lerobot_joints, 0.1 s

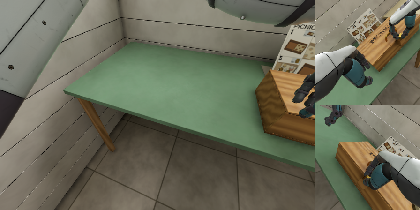R joints 92 102 -54 115 104 -48 -10, 604 -533 153, 9 4 -99, 92 38 10, 6, tips 22 44 153, 29 71 155, 6 70 154. L joints 150 7 -93 112 75 -77 88, 569 -265 217, 0 0 -100, -93 38 0, 30, tips 21 -32 153, 30 -83 155, 6 -83 154. Torso joints 291. Base. Camera 252 24 441, 66 21 -72, 30 -95 0
{"right_j1.pos": 92.2, "right_j2.pos": 102.1, "right_j3.pos": -53.6, "right_j4.pos": 114.9, "right_j5.pos": 104.5, "right_j6.pos": -48.1, "right_j7.pos": -10.0, "right_grip.pos": 5, "right_thumb_x.pos": 21.6, "right_thumb_y.pos": 43.6, "right_thumb_z.pos": 152.8, "right_index_x.pos": 29.4, "right_index_y.pos": 70.5, "right_index_z.pos": 154.7, "right_middle_x.pos": 5.7, "right_middle_y.pos": 69.8, "right_middle_z.pos": 154.2, "left_j1.pos": 150.0, "left_j2.pos": 6.8, "left_j3.pos": -93.0, "left_j4.pos": 112.0, "left_j5.pos": 75.3, "left_j6.pos": -77.5, "left_j7.pos": 87.7, "left_grip.pos": 26, "left_thumb_x.pos": 21.1, "left_thumb_y.pos": -32.2, "left_thumb_z.pos": 153.0, "left_index_x.pos": 29.8, "left_index_y.pos": -82.9, "left_index_z.pos": 154.5, "left_middle_x.pos": 5.8, "left_middle_y.pos": -83.2, "left_middle_z.pos": 154.3, "t1.pos": 290.5, "forward.pos": 0.0, "left.pos": 0.0, "turn_left.pos": 0.0}

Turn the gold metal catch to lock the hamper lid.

{"right_j1.pos": 93.5, "right_j2.pos": 100.2, "right_j3.pos": -54.1, "right_j4.pos": 111.1, "right_j5.pos": 113.5, "right_j6.pos": -52.1, "right_j7.pos": -25.2, "right_grip.pos": 0, "right_thumb_x.pos": 23.6, "right_thumb_y.pos": 65.1, "right_thumb_z.pos": 145.0, "right_index_x.pos": 29.0, "right_index_y.pos": 54.5, "right_index_z.pos": 148.6, "right_middle_x.pos": 5.7, "right_middle_y.pos": 63.4, "right_middle_z.pos": 151.5, "left_j1.pos": 150.0, "left_j2.pos": 6.8, "left_j3.pos": -93.0, "left_j4.pos": 112.0, "left_j5.pos": 75.4, "left_j6.pos": -77.5, "left_j7.pos": 87.7, "left_grip.pos": 26, "left_thumb_x.pos": 21.3, "left_thumb_y.pos": -32.2, "left_thumb_z.pos": 153.0, "left_index_x.pos": 29.8, "left_index_y.pos": -82.2, "left_index_z.pos": 154.5, "left_middle_x.pos": 5.8, "left_middle_y.pos": -83.7, "left_middle_z.pos": 154.4, "t1.pos": 290.6, "forward.pos": 0.1, "left.pos": 0.0, "turn_left.pos": 0.0}
